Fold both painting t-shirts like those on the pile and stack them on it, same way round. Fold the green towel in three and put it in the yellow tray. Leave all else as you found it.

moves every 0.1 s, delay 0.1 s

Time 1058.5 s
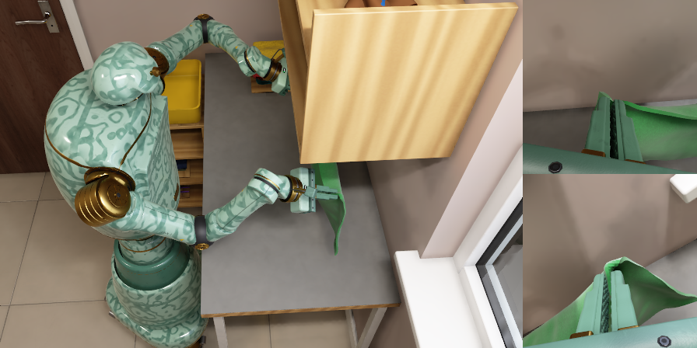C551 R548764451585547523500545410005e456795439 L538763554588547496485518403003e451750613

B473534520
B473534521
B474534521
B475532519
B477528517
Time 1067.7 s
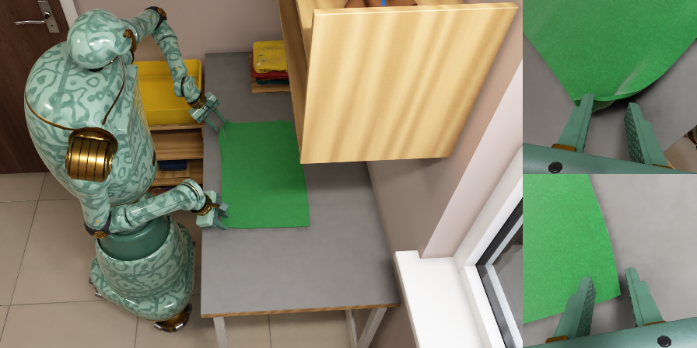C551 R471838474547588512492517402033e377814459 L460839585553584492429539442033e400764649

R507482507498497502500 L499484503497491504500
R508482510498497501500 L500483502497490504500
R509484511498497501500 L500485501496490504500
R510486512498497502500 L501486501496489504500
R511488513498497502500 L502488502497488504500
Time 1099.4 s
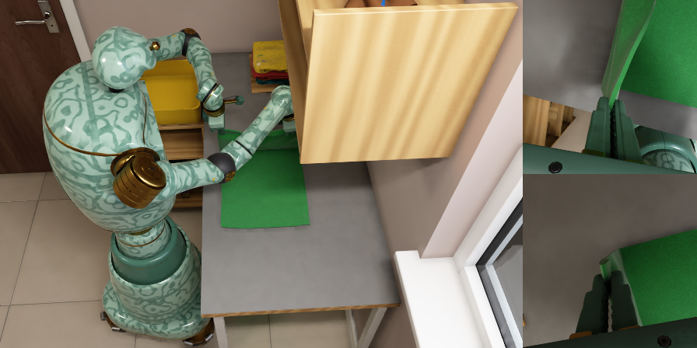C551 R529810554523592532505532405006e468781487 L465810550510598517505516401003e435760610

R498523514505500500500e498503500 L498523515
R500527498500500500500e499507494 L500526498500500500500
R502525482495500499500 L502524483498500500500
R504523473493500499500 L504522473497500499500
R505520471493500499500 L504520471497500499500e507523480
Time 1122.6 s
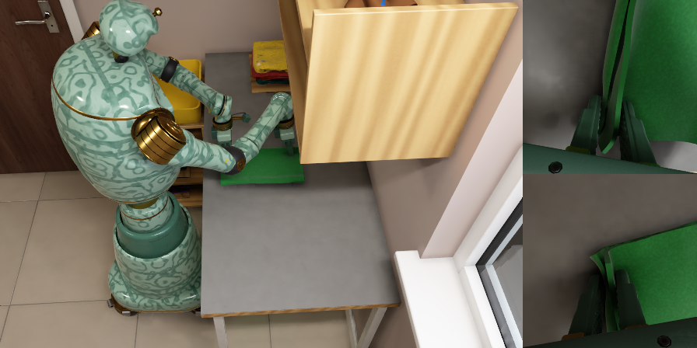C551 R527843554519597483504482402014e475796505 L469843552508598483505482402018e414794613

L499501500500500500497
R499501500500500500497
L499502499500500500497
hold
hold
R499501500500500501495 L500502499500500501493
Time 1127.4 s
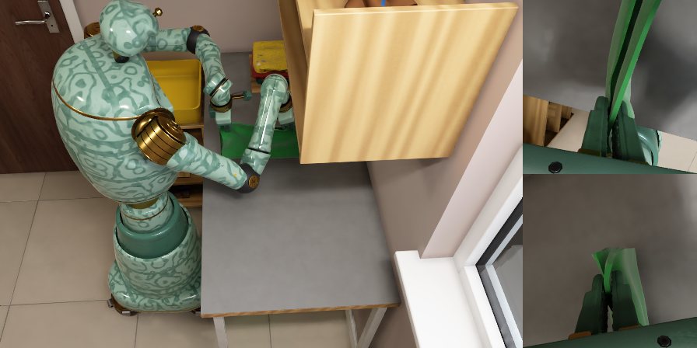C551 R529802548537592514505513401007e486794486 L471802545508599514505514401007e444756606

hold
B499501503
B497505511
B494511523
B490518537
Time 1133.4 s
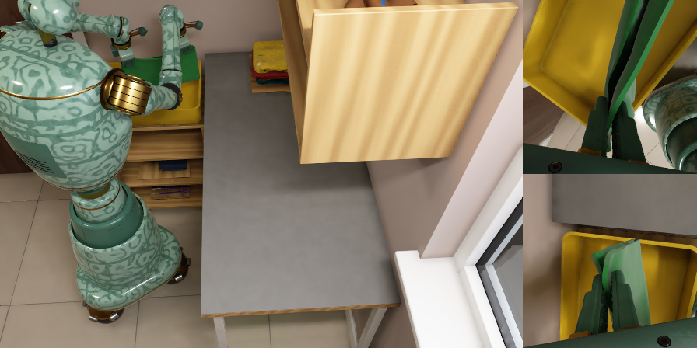C551 R427803653513593534536528411007e418790573 L372804632494596527536528411007e308760642

R487501517503505504500 L483502528504506503500
R487501517503506504500e486493507 L483502529504506503500
R487502516503506504500e491493507 L483502529504506502500
R487503517503505504500e494493506 L484502529504506502500
R488502517504505504500e493492506 L484503529504506502500
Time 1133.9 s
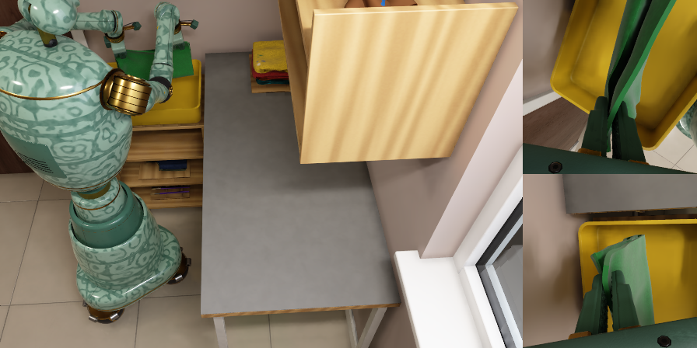C551 R420805663509592537524534409007e410786577 L363805648494594534525534409007e296764641

R489503517504505503500e494492506 L485504529504506502500
R489503518504505503500e495492506 L486504529504506502500
R489504518504505503500e493492506 L486504530504506502500
R489504518504505503500e491491506 L487504529504506501500
R489504518505505502500e493490506 L487505530505506501500
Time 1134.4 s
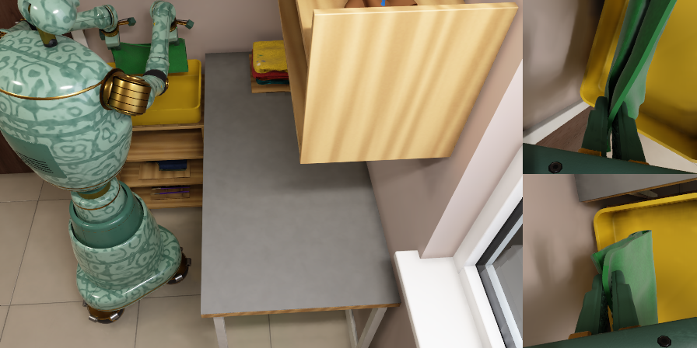C551 R414807673507591542513541410007e407781581 L356807664495591540514541410007e287770638

R489505517504504502500e497490506 L488505529505506501500
R492504515504504502500e498491506 L490504524504504501500
R495503511503503502500 L493503517503503501500
R498500505 L497501509
L499500502501501500500
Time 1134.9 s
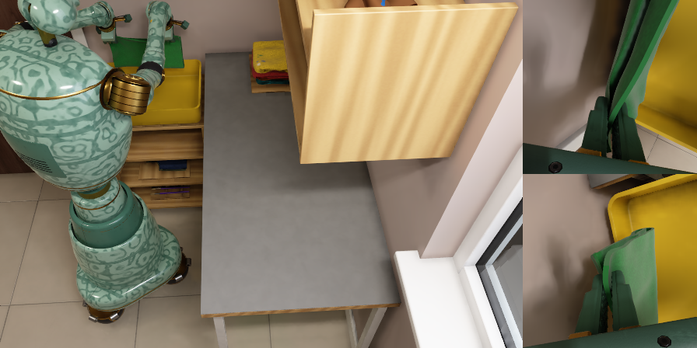C551 R409810682506588547505546412007e404776585 L350810678497589546505546412007e282772636

hold
L500499499
R500500500
hold
hold
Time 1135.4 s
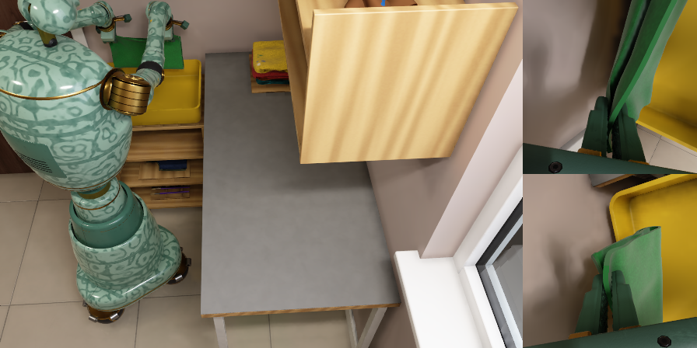C551 R409810682506588547505547412007e404776585 L350810679497588547505547412007e282772636

L500498499
hold
hold
hold
hold
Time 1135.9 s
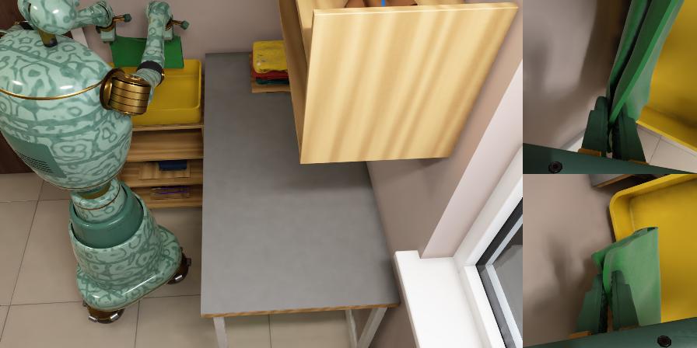C551 R409810682506588547505547412007e404776585 L350810679497588547505547412007e282772636

hold
hold
hold
hold
R500499499500501500500
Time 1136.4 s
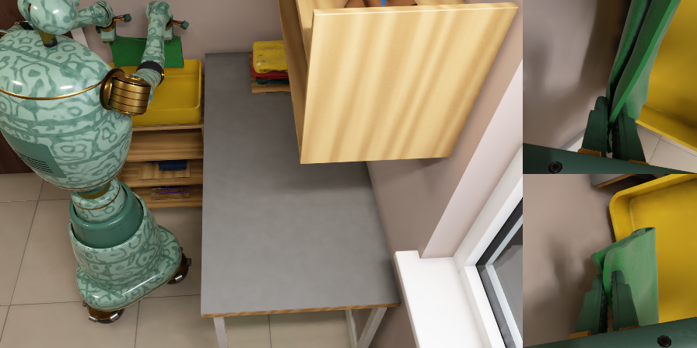C551 R409810682506588547505547412007e404776585 L350810679497588547505547412007e282772636

hold
hold
hold
hold
hold
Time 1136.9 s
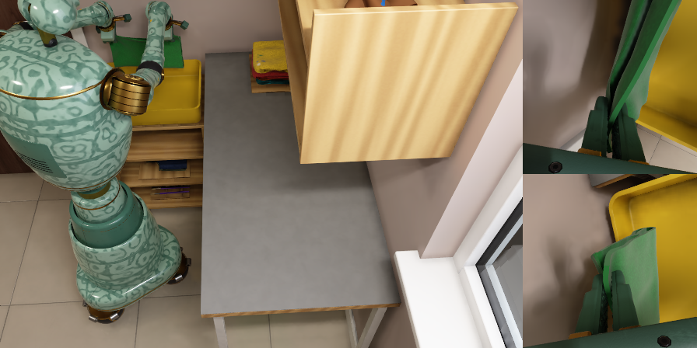C551 R409810682507588547504547412007e404776585 L350810679497588547505547412007e282772636

R500504502 L499504502
R500510505 L499510505
R500517508 L499517507
R500522508 L499522508
R500524506 L499525506
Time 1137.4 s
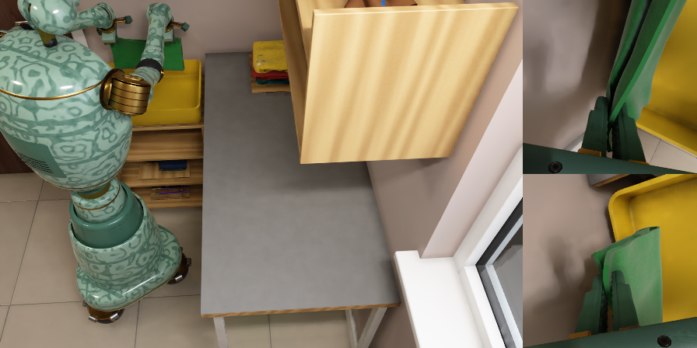C551 R409814684506588547504547412007e404773586 L350814681497588547505547412007e282773635

R500524504 L499525504
R500525502 L500525502500501500500
R500525500500500500500 L500526500
R501525494498500500500 L500525494498501500500
R501523488497500500500 L500524488497500500500
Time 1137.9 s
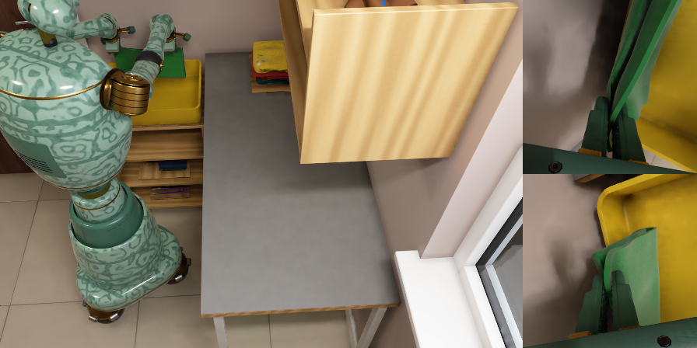C551 R408828686506588546505546411007e404767589 L350828683497589546504546411007e283778633

R502521483496500500500 L500521483496500500500
R501519480496501500500 L501519479496500500500
R501517478496501499500e499532483 L501516478496500500500
R501516478497500499500 L501516477497501500500
R501516477497500500500 L501516477497501500500
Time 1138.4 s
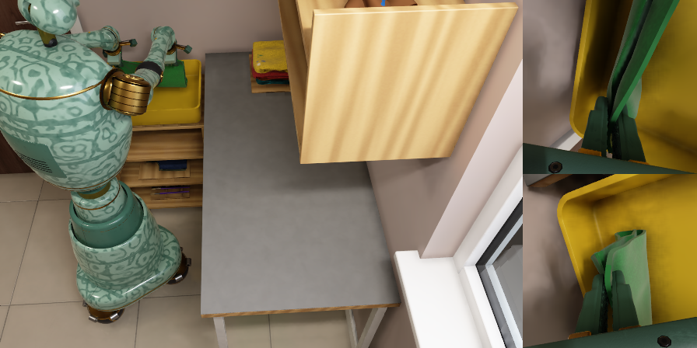C551 R409839677507591540504540408007e403778584 L350839674498592540505540408007e283782630

R501516477496500500500 L501516477496500500500
R502516478496500500500 L501516478496500500500
R502518478495500500500 L501518478495500500500
R501518479495500500500 L501518479495500500500
R501518479495500499500 L501518479495500499500
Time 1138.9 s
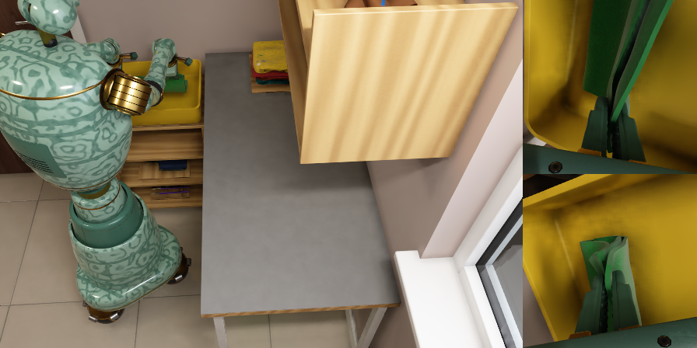C551 R410849665507594534505534406007e403790575 L351848662498594533504533406007e282787626

R501518478495500499500e504512489 L501518479495500499500
R502517479495501500500e506511489 L501517479495500500500
R502518478495501500500 L501518478495500500500
R501517479495500500500 L501517479495500500500
R501514483496500500500 L500514482496500500500e501508491
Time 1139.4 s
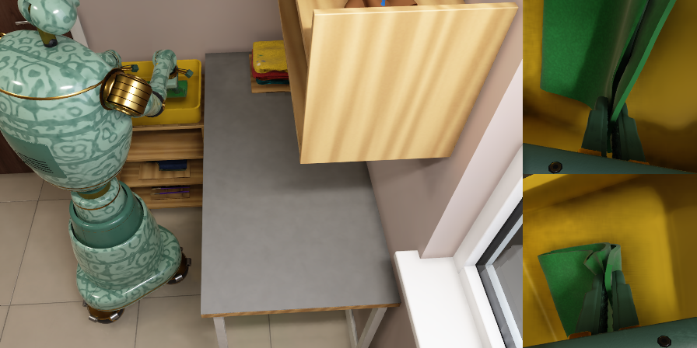C551 R410858654507596526504525403007e404796568 L351858651499597525505525403007e282791623

R501510487497500500500 L500509487
L500504493499500500500
R500501497 L500501498
hold
hold
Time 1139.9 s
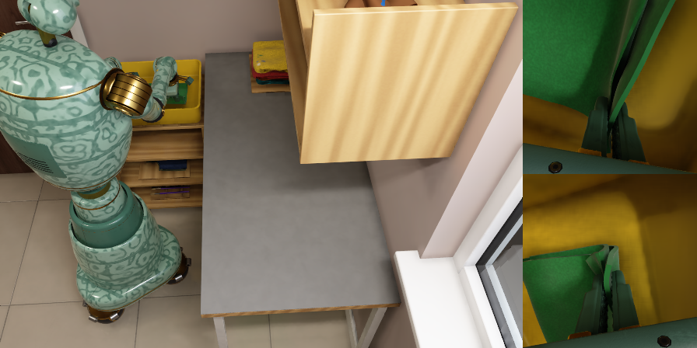C551 R410863648507597522505521402007e403798565 L351863646498598522505522403007e283793620

R501501498 L500500497499500500500
R501502495 L500502494
R501504492499500499500 L501504491
R500505489e505507492 L501505489499501500500
R500506488499500500500 L500506488
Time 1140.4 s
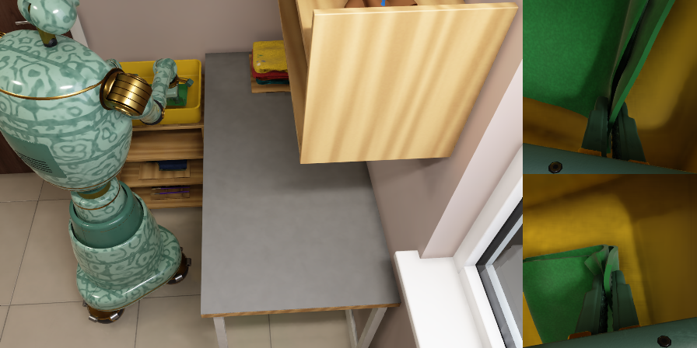C551 R410864646508597521505521402007e403800563 L352864643499598521505521402007e283794619

R500506488 L500506489499500500500
R501505491499500500500 L500504491
R501503494 L500503493499500500500
R500501496
L500501499499500500500
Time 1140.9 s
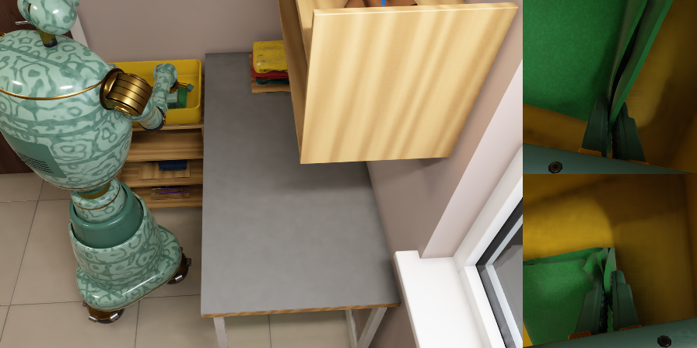C551 R411867642508598520505520402007e404803559 L352867638499598520504520402007e283796618

hold
hold
hold
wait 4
R500500500499500500518 L499500500500500500518
hold
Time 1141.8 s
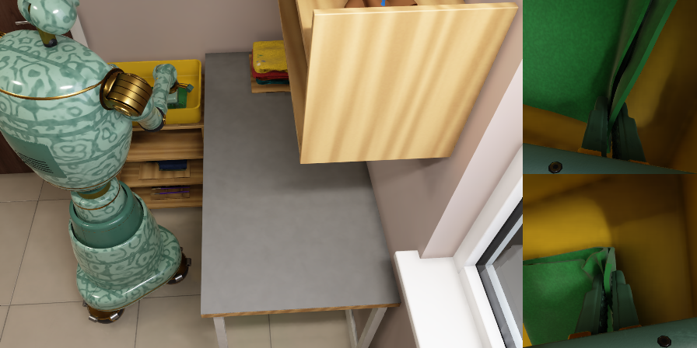C551 R411867641508598520505520402010e404803558 L352867639499598520505520402008e283796617

hold
hold
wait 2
R500500497499500500500 L501500497498500500500
R501500492496500500500 L501500492496500500500
R501500487493500500500 L501500488493500499500
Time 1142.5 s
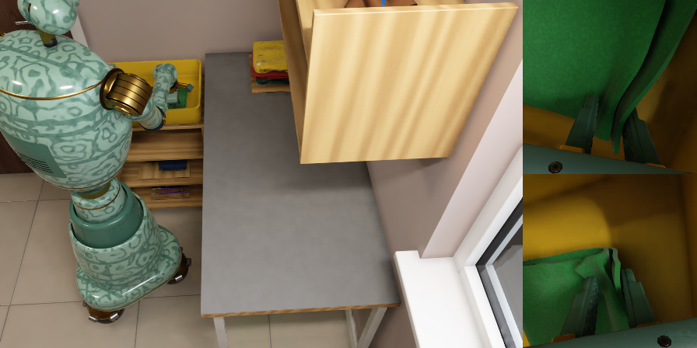C551 R411867641508598519505518402025e404803559 L352867638499598518505518402025e283796617

R501499485490500499500 L501500484490500499500
R501495487490500499500 L500496486490499499500
R501489493494500500500 L500489493494500500500
R501483499497500500500 L500483499497500500500
R500480500 L500479501
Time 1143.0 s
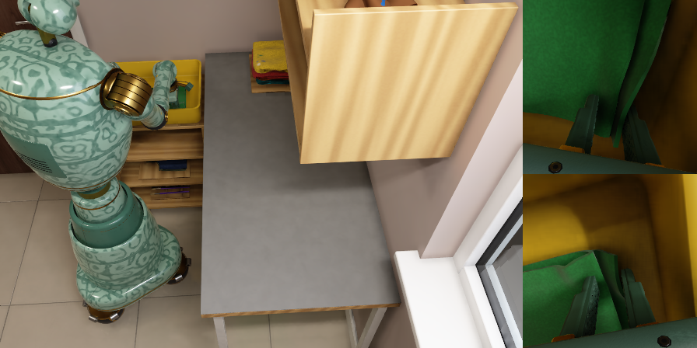C551 R411865635508600505505505400025e406802560 L352865632500600505505505400025e282795618

R499479501e508499501 L500478502
R500479502500500500500 L500479501
R501479502501500500500 L500479502501500500500
R500478502 L500479503
R499478502502500500500 L500479502502500501500
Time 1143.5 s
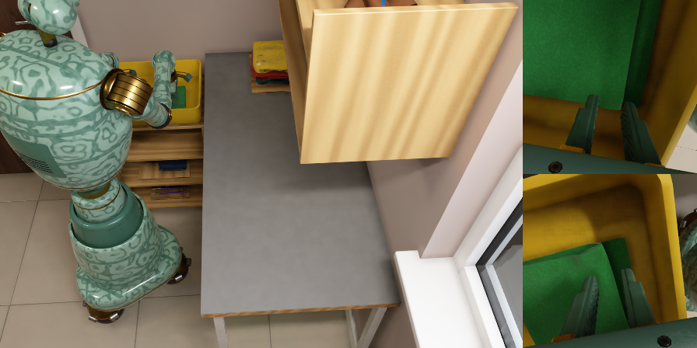C551 R411854636509600505505504400025e410802561 L352854633500600504505504400025e280791622

R499479503 L500478503502500501500
R500480503502500500500 L500479503502500500500
R500478504e509496505 L500478504502500500500
R500478504502500501500e510495506 L500479503
R500479504e509495505 L500479504501500501500
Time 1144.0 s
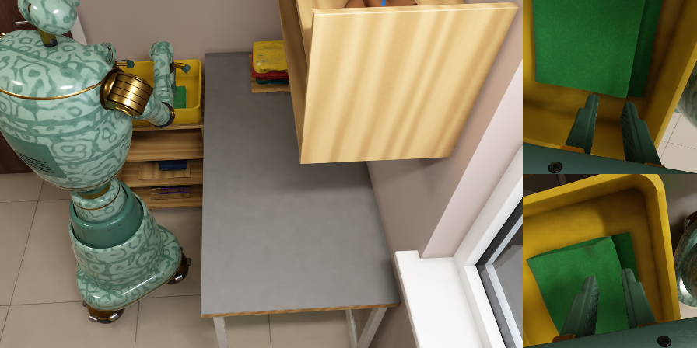C551 R411842637509599508505508400025e413801562 L352842635500600508505508400025e280787626

R500482503501500500500 L500481503502500500500
R500485503501500500500 L500485502
R500490502501500500500 L499491502
L500496501
hold
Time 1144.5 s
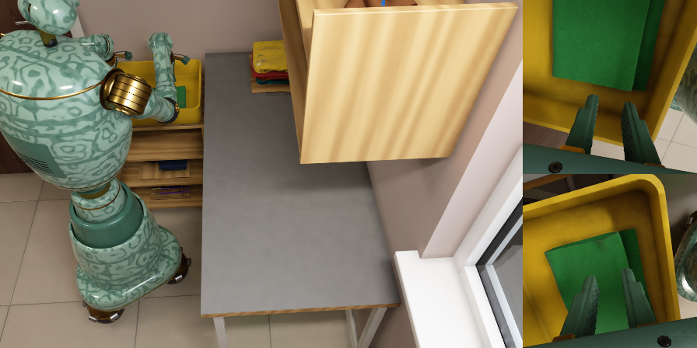C551 R411834639508599511505510401025e416799564 L352834636500599510505510401025e280782629

hold
hold
R498504502500500500489 L502504501500500500489
R497510506 L505510502499500500500e506508495
R496517509499500501500 L508517504497500500500
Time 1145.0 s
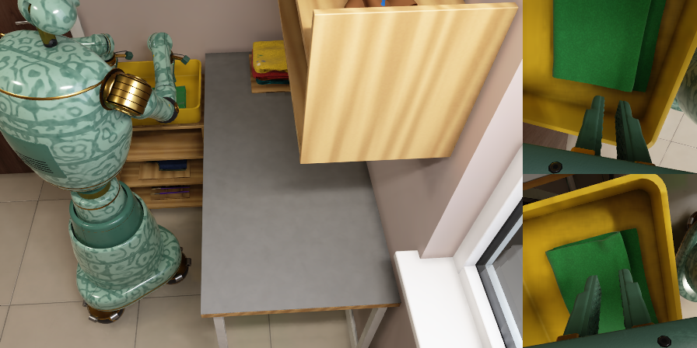C551 R410835640508599511505510401014e416798564 L353835637500599510505510401014e280783629

R496521510 L509521505497500500500
R496523511499500501500 L509524505497500500500
R496524510499500501500 L508525504496500500500
R497525508499500501500 L506524504496500499500
R498526506499500501500 L504525503497500499500
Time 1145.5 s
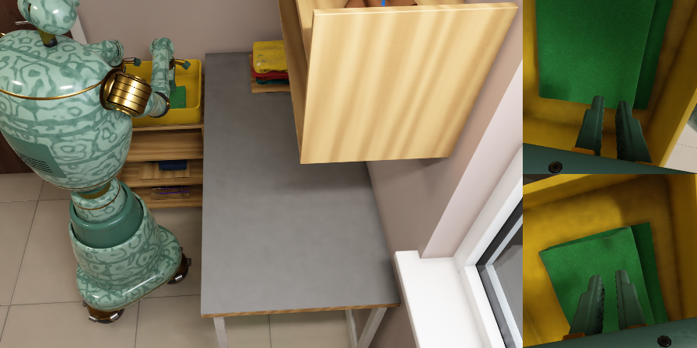C551 R409847646506600508505507400014e408796568 L357847640499600503505503400014e286788626

R499525505 L502526502
R499526505 L501526502499500500500
R499526504 L500526502
R500525503 L499525502
R500521501 L499521501
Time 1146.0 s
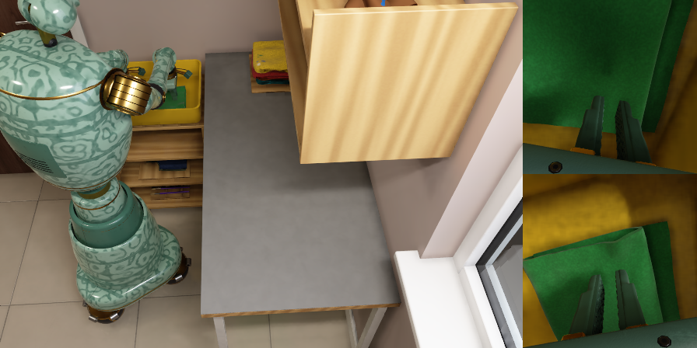C551 R408862648505600506505506400014e404791573 L358862641499600499505500400014e290792622

R500514501 L499515500
R500508500 L500507500
R500502500
hold
L500500499
hold
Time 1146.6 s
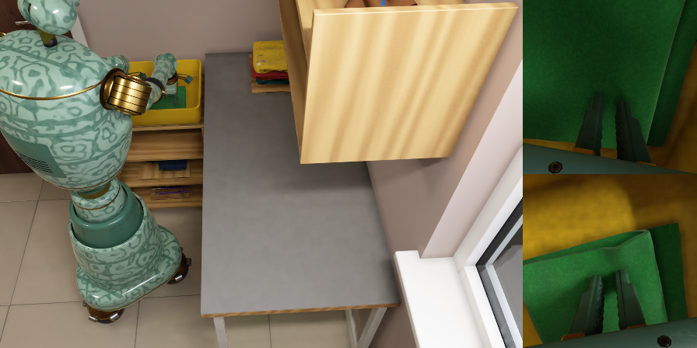C551 R408867649505600507505507400014e404787577 L358867641500600500505500400014e291794621

R500501500
L500501500
R500502499 L500502500
R500503500 L500503500
R500503500 L500503500
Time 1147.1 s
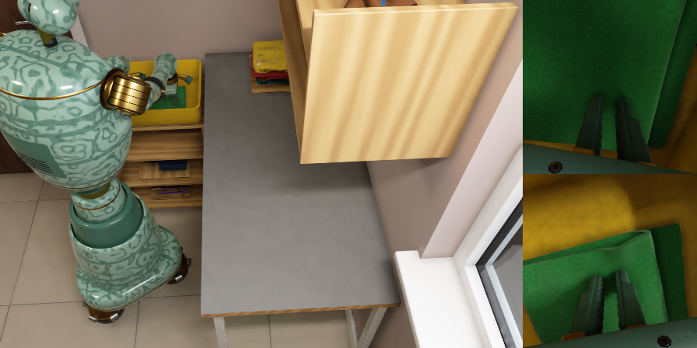C551 R408868649505600507505507400014e404787577 L358868641500600500505500400014e291795620

R500503500 L500503499
R500503499 L500502499
hold
R500501499 L500501500
hold
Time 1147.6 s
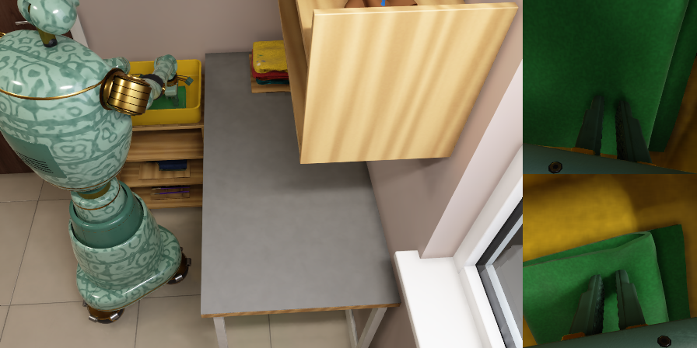C551 R408869649505600507505507400014e404785579 L358869641500600500505500400014e292795620

hold
hold
R500501498 L500500499
R500501497 L500500498
R500501495 L500500496
R500501494 L500500495
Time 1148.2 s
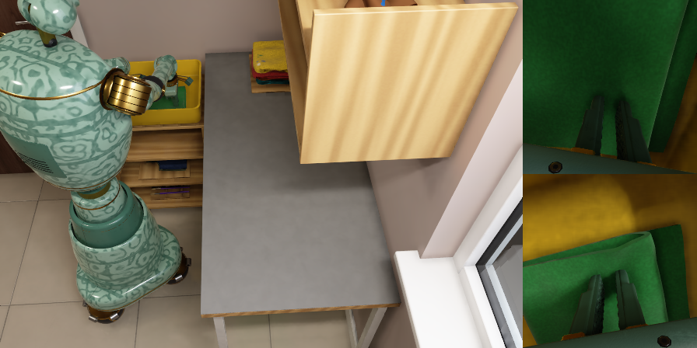C551 R408869648505600507505507400014e404786578 L358869641500600500505500400014e292795620

R501500493 L500500495
R501501493 L500500496
R500501494e504509492 L500500497
R500500496e504506495 L500500497
hold
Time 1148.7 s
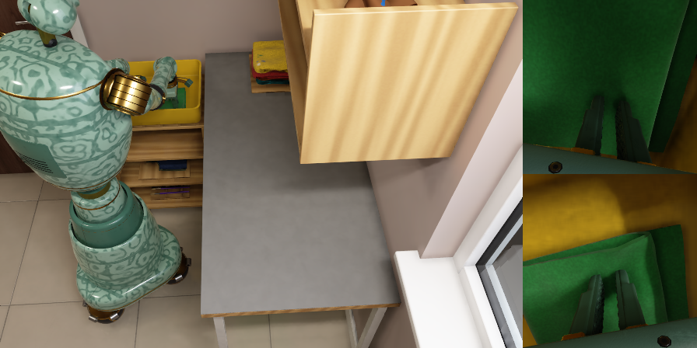C551 R408869646505600508505507400014e404791573 L358869639500600500505500400014e291795619

hold
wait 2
L500500502
R500500501501500500500 L500500504
R500500504502500501500 L500500506
R500500506503500501500 L500500507
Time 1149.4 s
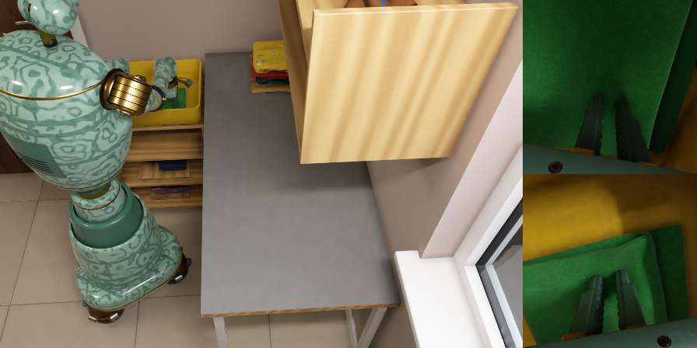C551 R408869646505600508505508400014e404792572 L358869639500600500505500400014e291795620

R500500506503499500500 L499500508
R499500505503500500500 L499500509
R499500506503500500500 L499500509
R499500506502500500500 L499500508
R500500505502500500500 L500500506
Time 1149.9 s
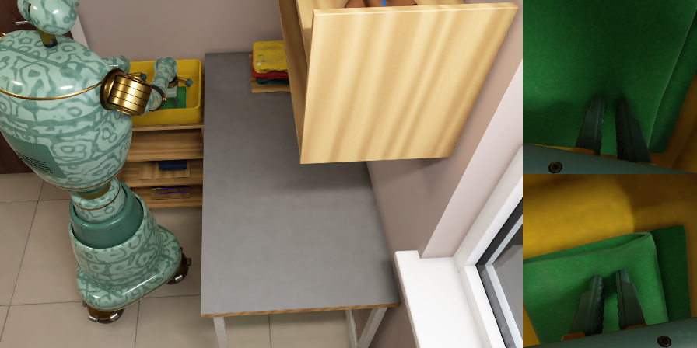C551 R408869649505599513505512401014e404792573 L358869644500600500505500400014e292794621

R500500503502500500500 L500500505
hold
hold
hold
R500500501501500500500 L500501501500501500500
R500500503501501500500 L499501503
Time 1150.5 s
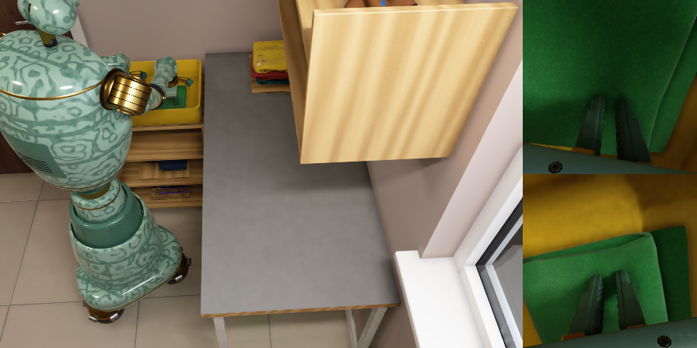C551 R408869650505599515505515401014e404791573 L358869646500600500505500400014e293794621

R499501504502502500500 L499500506500502500500
R499500505503502500500 L499500508500502500500
R500500506503503500500 L500500508500502500500
R500500506503503500500 L501500508500503500500
R500500506503503500500 L502499508500504499500e503488512
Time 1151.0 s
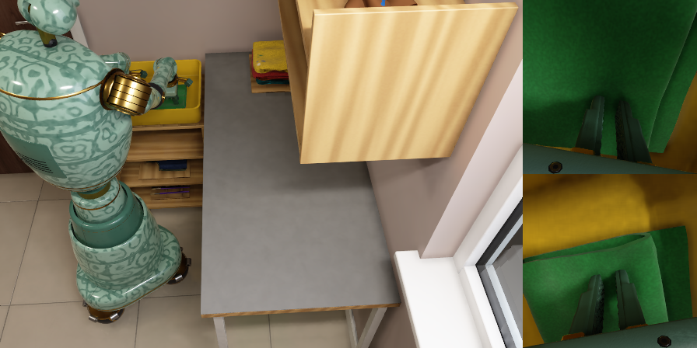C551 R408869652505598518501518402014e404790574 L358869649500600500502500400014e294793622

R500500506503502500500 L501499508e502475523
R500500505502502500500 L499500507501502500500e505469526
R500500503 L497500506e506470523
R500500501501501500500 Le504480514
L498500502
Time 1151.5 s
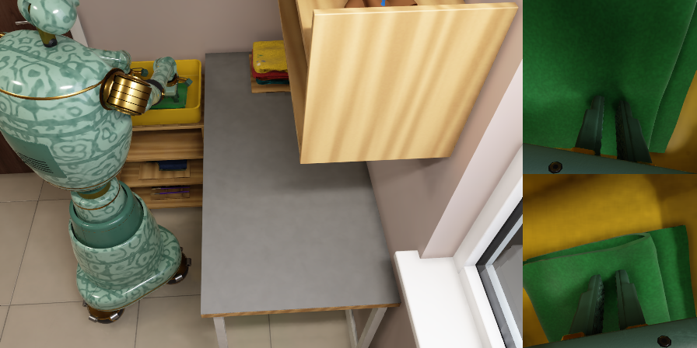C551 R408869655506597522498522402014e403788576 L358869652500600500497500400014e296782632

R500500500 L499500500
hold
R500499500 L500499500
R500494499499498500500 L499493499500498500500
R500488497497495500500 L498487498501495500500
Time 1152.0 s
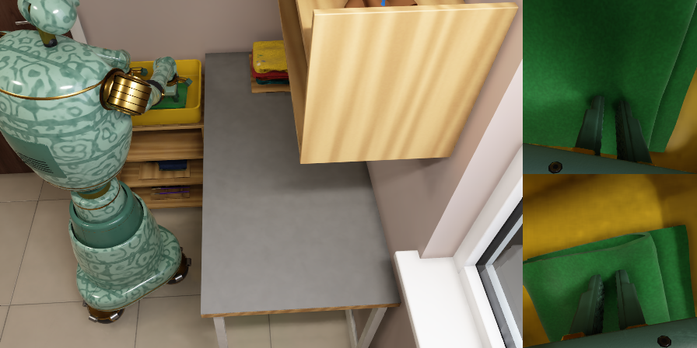C551 R408868655506597522497522403014e403789575 L358869653500600500497500400014e297780633

R500485496497494500500 L498484498501494500500
R500486496497495500500 L499485497501495500500
R501491497 L500490499
R500496499499499500500 L500496499
hold
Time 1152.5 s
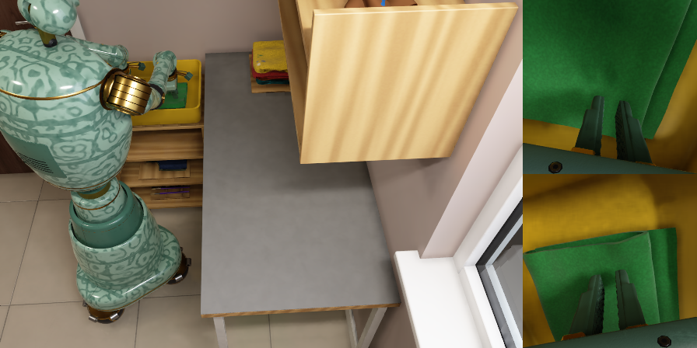C551 R408862654505598518505518402014e404791573 L357862652500600502505502400014e293776635

hold
R502497494497500500522 L496497493502500500522
R504495487495500500500 L493495486504500500500
R504494484494500500500 L490494484504500501500
R504495486494500500500 L491495484503500501500
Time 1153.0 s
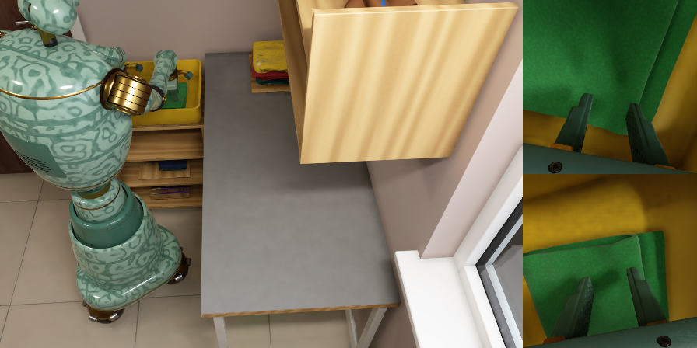C551 R409861650504599513505513401036e404792572 L355861648500600505505505400036e290776635

R503496492496500499500 L495496491502500500500
R501499497 L498499497
hold
hold
R500501498 L500502498
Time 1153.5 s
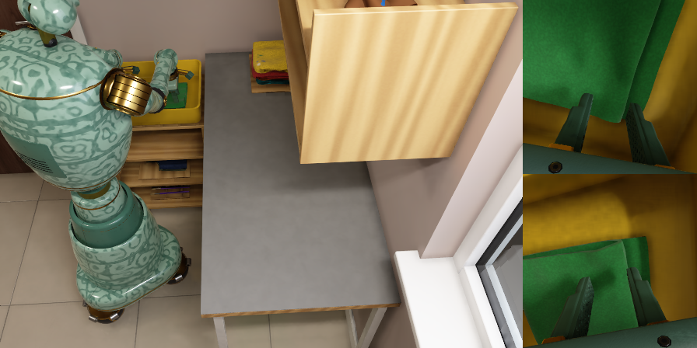C551 R410860647505600508505508400036e405793571 L353860645500600508505508400036e287775635

R500504497 L499504497501500500500
R501508496501500500500 L498507496
R501510496 L498509496501500500500
R501510496502500501500 L498511496502500500500
R500511497 L499512497
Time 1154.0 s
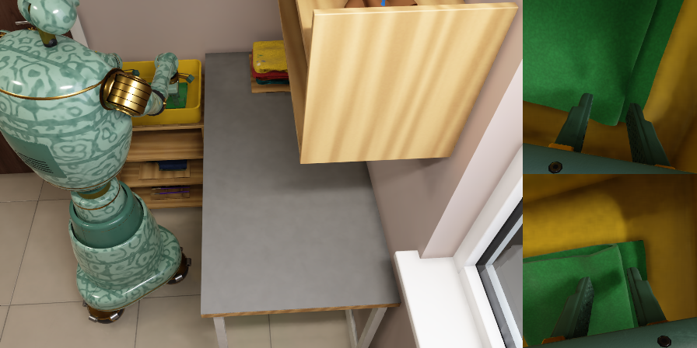C551 R410864646505599509505509401036e405794570 L352863644500600509505509401036e287777634

R500512499 L499512499
R500511500 L500511500
R499509500 L500509500
R499506500 L500505499
R500503499 L500502500
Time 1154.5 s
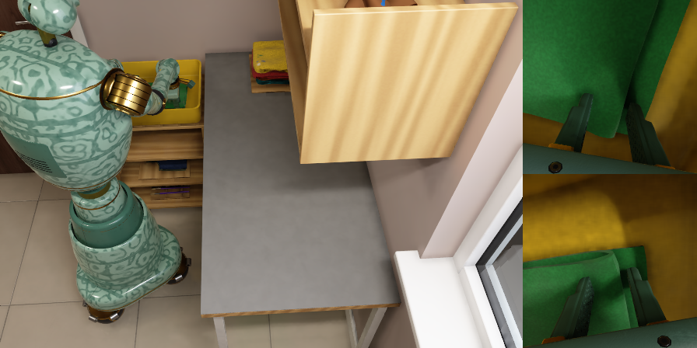C551 R410869645504599510505510401036e404794570 L352869643500599510505510401036e288780632

L500501500
hold
hold
R500500500500500500497 L500499500500500500497
hold
R500499500500500500497 L500499500500500500497
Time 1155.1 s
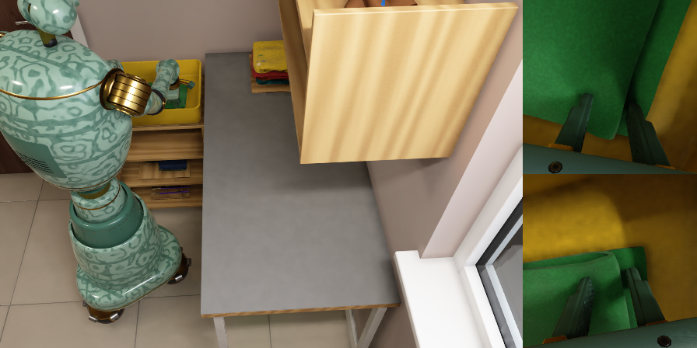C551 R410870645504599511505511401033e404794570 L352870643500599510505510401033e288780632

hold
R500500499500500499497 L500500499500500500497
hold
R500500499500500500497 L500500499500500500497
hold
